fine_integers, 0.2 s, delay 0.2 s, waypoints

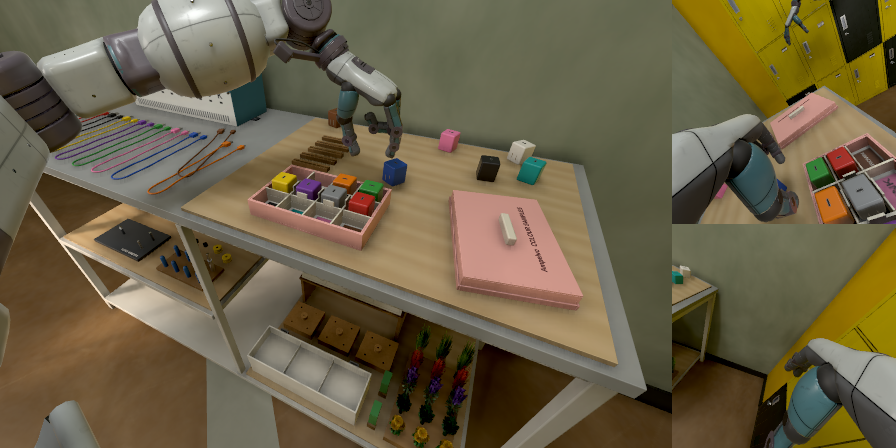R 635 -538 248, 0 0 -100, 100 0 0, 119, tips 21 -14 152, 30 130 154, 6 130 155. L 721 360 116, 4 -11 -99, -36 93 -11, 30, tips 21 -23 153, 22 -93 155, 8 -54 91. Base. Head 40 39. Camera 247 55 377, 59 50 -63, 64 -77 0
63471,-53793,24802,22206,22212,-30,11900,2127,-1355,15192,2995,12957,15361,573,13025,15452,72068,36033,11622,-5672,30680,-1776,3048,2118,-2265,15288,2202,-9348,15485,844,-5359,9053,0,0,0,6985,6814

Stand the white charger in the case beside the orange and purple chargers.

63465,-53821,24824,22211,22220,4,11900,2125,-1353,15192,2996,12954,15362,572,13023,15453,81253,30964,12637,-8520,29983,-1432,3076,2136,-2288,15290,2198,-9356,15481,843,-5433,9253,0,-36,-3,6961,6821
